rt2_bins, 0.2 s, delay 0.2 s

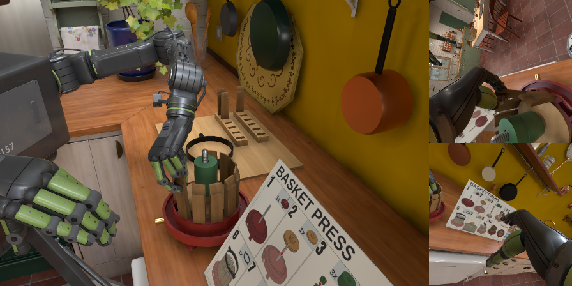R 478 -280 1223, 31 11 -94, 89 32 33, 96, tips 15 -12 123, 21 106 124, 4 106 125, -13 107 122, -28 104 102. L 485 11 1081, 38 -12 -92, 37 93 3, 7, tips 15 -35 124, 24 -57 126, 6 -57 125, -10 -43 56, -22 -42 51. Base. Camera 730 -478 1502, -28 81 -51, 95 32 -1

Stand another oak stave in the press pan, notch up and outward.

0 128 128 128 128 128 128 0 128 128 128 128 128 128 128 128 128 128 128 128 128 128 128 129 130 124 127 128 128 255 128 128 128 128 128 128 128 128 128 128 128 128 128 128 128 128 128 128
